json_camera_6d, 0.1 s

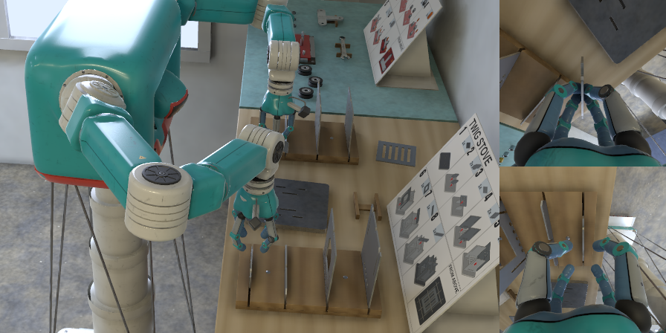R 7 142 1455, -6 83 55, -67 -44 59, 44, tips 0 -29 123, 28 0 123, 0 28 123, -28 0 123. L 61 -69 1821, -7 86 50, -8 49 -87, 1, tips 0 7 123, 8 0 123, 0 -8 123, -7 0 123. Base. Camera 1021, 5 -83 -55
{"right": {"position": [0.007, 0.142, 1.455], "rotation": [-0.736, 0.341, -0.585, -0.674, -0.440, 0.593], "gripper": 0.044, "thumb": [0.000, -0.029, 0.123], "index": [0.028, 0.000, 0.123], "middle": [0.000, 0.028, 0.123], "ring": [-0.028, 0.000, 0.123]}, "left": {"position": [0.061, -0.069, 1.821], "rotation": [0.994, 0.102, -0.029, -0.076, 0.491, -0.868], "gripper": 0.001, "thumb": [0.000, 0.007, 0.123], "index": [0.008, 0.000, 0.123], "middle": [0.000, -0.008, 0.123], "ring": [-0.007, 0.000, 0.123]}, "base": [0.000, 0.000, 0.000]}

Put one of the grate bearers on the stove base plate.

{"right": {"position": [0.007, 0.142, 1.455], "rotation": [-0.736, 0.341, -0.585, -0.674, -0.441, 0.592], "gripper": 0.044, "thumb": [0.000, -0.028, 0.123], "index": [0.029, 0.000, 0.123], "middle": [0.000, 0.029, 0.123], "ring": [-0.029, 0.000, 0.123]}, "left": {"position": [0.075, -0.045, 1.781], "rotation": [0.976, -0.026, 0.218, 0.204, 0.476, -0.856], "gripper": 0.000, "thumb": [0.000, -0.013, 0.109], "index": [-0.019, 0.000, 0.102], "middle": [0.000, 0.019, 0.102], "ring": [0.019, 0.000, 0.103]}, "base": [0.000, 0.000, 0.000]}
